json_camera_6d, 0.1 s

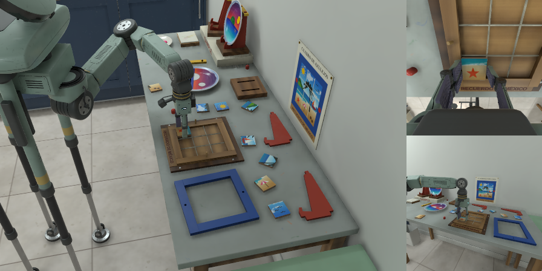R -75 -28 1461, 0 76 65, 21 63 -75, 51. Base. Camera 959, 0 -77 -64
{"arm": {"position": [-0.075, -0.028, 1.461], "rotation": [0.977, -0.139, 0.162, 0.214, 0.630, -0.746], "gripper": 0.051}, "base": [0.000, 0.000, 0.000]}

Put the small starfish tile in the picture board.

{"arm": {"position": [-0.075, -0.026, 1.462], "rotation": [0.977, -0.139, 0.162, 0.213, 0.630, -0.746], "gripper": 0.063}, "base": [0.000, 0.000, 0.000]}
